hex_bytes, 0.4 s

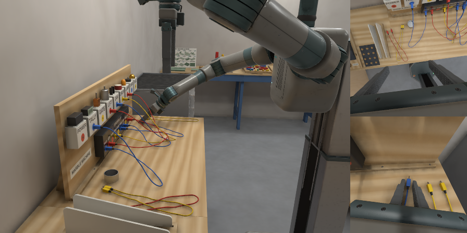R -194 566 1617, -67 71 23, 32 0 95, 24. L -17 126 892, 0 100 0, 8 0 100, 128. Base. Camera 583, 0 31 95, 100 -1 0

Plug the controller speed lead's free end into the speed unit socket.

7F87FC7FF800800800FFF800800800800800800000800800800
